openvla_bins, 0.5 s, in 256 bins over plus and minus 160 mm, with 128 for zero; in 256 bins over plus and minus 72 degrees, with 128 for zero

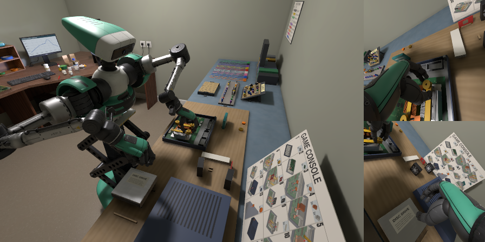R -149 149 648, 1 83 55, 100 -6 6, 32, tips 15 23 125, 23 71 126, 6 70 126, -10 40 66, -22 39 60. L 36 49 948, 1 83 55, -99 7 -9, 31, tips 15 -24 125, 24 -70 125, 6 -70 125, -10 -41 66, -22 -39 59. Base. Camera 644, -1 -83 -55

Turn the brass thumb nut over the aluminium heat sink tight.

128 128 128 128 128 128 84 128 128 128 128 128 128 128 128 128 128 128 128 128 128 128 127 128 128 127 62 83 9 128 122 128 128 137 128 128 136 128 128 128 128 128 128 128 128 128 128
